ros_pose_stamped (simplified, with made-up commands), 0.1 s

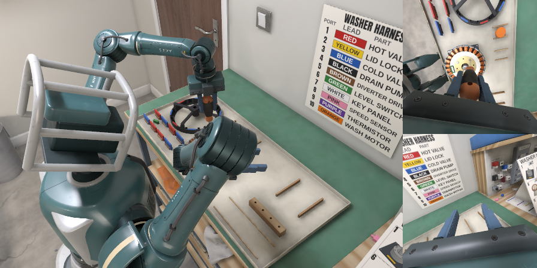R 436 -129 235, 88 -40 -24, -41 -91 0, 52. L 453 147 244, 1 -1 -100, 91 -42 1, 33. Base. Camera 19 -561 878, 36 65 -67, 83 -55 -7
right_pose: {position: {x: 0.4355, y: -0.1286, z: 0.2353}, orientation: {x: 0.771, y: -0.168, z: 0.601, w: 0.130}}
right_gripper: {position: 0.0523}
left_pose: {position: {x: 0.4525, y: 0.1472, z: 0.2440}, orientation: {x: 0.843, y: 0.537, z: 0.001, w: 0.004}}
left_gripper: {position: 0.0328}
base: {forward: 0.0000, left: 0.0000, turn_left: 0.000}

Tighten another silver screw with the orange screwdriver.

right_pose: {position: {x: 0.4362, y: -0.1283, z: 0.2349}, orientation: {x: 0.771, y: -0.167, z: 0.600, w: 0.130}}
left_pose: {position: {x: 0.4536, y: 0.1470, z: 0.2390}, orientation: {x: 0.938, y: 0.346, z: -0.003, w: 0.001}}
left_gripper: {position: 0.0000}
base: {forward: 0.0001, left: -0.0001, turn_left: 0.000}
